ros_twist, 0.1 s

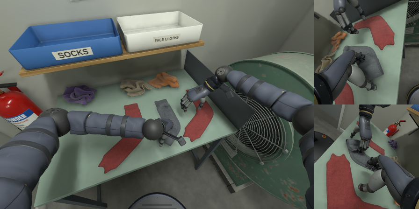R 557 -184 880, -1 2 -100, -18 98 2, 63, tips 15 8 124, 21 85 125, 4 86 125, -12 86 122, -28 88 109. L 432 -43 822, -3 1 -100, -89 46 3, 90, tips 15 6 124, 21 -99 125, 4 -100 125, -13 -99 121, -28 -99 105. Base. Head 0 49. Camera 128 0 1400, 66 0 -75, 0 -100 0

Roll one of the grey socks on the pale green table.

right_twist: {linear: {x: -0.008, y: 0.102, z: -0.063}, angular: {x: 0.04, y: 0.01, z: 0.53}}
right_gripper: {position: 0.063}
right_thumb: {thumb_x: 0.000, thumb_y: 0.000, thumb_z: 0.000}
right_index: {index_x: 0.000, index_y: 0.000, index_z: 0.000}
right_middle: {middle_x: 0.000, middle_y: 0.000, middle_z: 0.000}
right_ring: {ring_x: 0.000, ring_y: 0.000, ring_z: 0.000}
right_little: {little_x: 0.000, little_y: 0.000, little_z: 0.000}
left_twist: {linear: {x: 0.000, y: 0.000, z: 0.000}, angular: {x: 0.00, y: 0.00, z: 0.00}}
left_gripper: {position: 0.090}
left_thumb: {thumb_x: 0.000, thumb_y: 0.000, thumb_z: 0.000}
left_index: {index_x: 0.000, index_y: 0.000, index_z: 0.000}
left_middle: {middle_x: 0.000, middle_y: 0.000, middle_z: 0.000}
left_ring: {ring_x: 0.000, ring_y: 0.000, ring_z: 0.000}
left_little: {little_x: 0.000, little_y: 0.000, little_z: 0.000}
cmd_vel: {linear: {x: 0.000, y: 0.000}, angular: {z: 0.00}}
head: {pan: 0.00, tilt: 0.00}
